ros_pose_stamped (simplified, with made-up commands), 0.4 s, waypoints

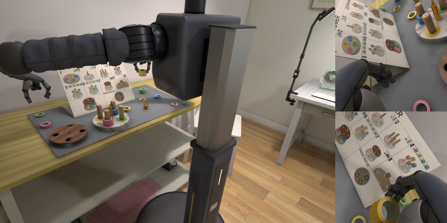R 517 -94 212, 1 0 -100, 79 61 0, 41, tips 15 18 124, 24 74 125, 6 74 125, -10 42 58, -22 41 53. L 530 460 162, 0 0 -100, -26 97 0, 59, tips 15 -10 125, 24 -84 125, 7 -84 126, -10 -40 66, -21 -39 60. Base. Camera -491 569 550, 67 -59 -45, -64 -77 4
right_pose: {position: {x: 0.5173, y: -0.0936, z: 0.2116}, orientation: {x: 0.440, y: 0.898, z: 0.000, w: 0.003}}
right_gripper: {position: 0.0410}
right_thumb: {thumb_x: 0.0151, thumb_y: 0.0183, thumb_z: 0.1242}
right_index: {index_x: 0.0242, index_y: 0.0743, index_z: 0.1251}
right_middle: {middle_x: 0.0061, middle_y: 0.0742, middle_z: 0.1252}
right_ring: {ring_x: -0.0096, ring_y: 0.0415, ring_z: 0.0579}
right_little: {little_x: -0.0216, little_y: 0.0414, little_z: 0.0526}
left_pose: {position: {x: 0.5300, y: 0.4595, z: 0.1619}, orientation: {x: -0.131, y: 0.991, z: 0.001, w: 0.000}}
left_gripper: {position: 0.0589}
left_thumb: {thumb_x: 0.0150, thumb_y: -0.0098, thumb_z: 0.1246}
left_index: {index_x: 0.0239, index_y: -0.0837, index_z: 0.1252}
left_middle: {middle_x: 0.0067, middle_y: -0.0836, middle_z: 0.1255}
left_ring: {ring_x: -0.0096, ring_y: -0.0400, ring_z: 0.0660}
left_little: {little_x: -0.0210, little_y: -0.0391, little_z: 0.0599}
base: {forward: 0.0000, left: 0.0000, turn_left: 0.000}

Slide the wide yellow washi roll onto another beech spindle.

right_pose: {position: {x: 0.4588, y: 0.0626, z: 0.2069}, orientation: {x: 0.281, y: 0.960, z: 0.001, w: -0.001}}
right_gripper: {position: 0.0260}
right_thumb: {thumb_x: 0.0151, thumb_y: 0.0248, thumb_z: 0.1234}
right_index: {index_x: 0.0237, index_y: 0.0702, index_z: 0.1244}
right_middle: {middle_x: 0.0062, middle_y: 0.0715, middle_z: 0.1248}
right_ring: {ring_x: -0.0098, ring_y: 0.0410, ring_z: 0.0580}
right_little: {little_x: -0.0211, little_y: 0.0410, little_z: 0.0529}
left_pose: {position: {x: 0.5299, y: 0.4595, z: 0.1620}, orientation: {x: -0.131, y: 0.991, z: 0.001, w: 0.000}}
left_gripper: {position: 0.0591}
left_thumb: {thumb_x: 0.0152, thumb_y: -0.0102, thumb_z: 0.1246}
left_index: {index_x: 0.0239, index_y: -0.0839, index_z: 0.1252}
left_middle: {middle_x: 0.0067, middle_y: -0.0838, middle_z: 0.1255}
left_ring: {ring_x: -0.0096, ring_y: -0.0404, ring_z: 0.0658}
left_little: {little_x: -0.0208, little_y: -0.0391, little_z: 0.0600}
base: {forward: -0.0001, left: 0.0000, turn_left: 0.000}
